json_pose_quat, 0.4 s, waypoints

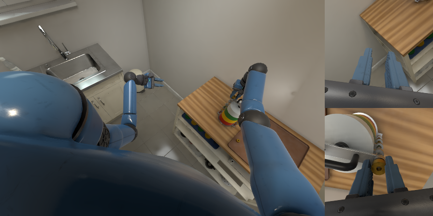R 718 -228 1113, -1 0 -100, 5 100 0, 25. L 602 265 1140, 60 -63 -50, -78 -32 -53, 26. Base. Camera 91 27 1755, 46 21 -86, 41 -91 0
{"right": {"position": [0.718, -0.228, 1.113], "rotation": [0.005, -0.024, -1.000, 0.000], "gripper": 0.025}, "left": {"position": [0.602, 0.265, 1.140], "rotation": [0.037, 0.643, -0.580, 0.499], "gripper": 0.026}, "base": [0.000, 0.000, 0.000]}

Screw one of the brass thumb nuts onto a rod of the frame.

{"right": {"position": [0.720, -0.228, 1.114], "rotation": [0.001, -0.456, -0.890, 0.003], "gripper": 0.000}, "left": {"position": [0.603, 0.265, 1.139]}}
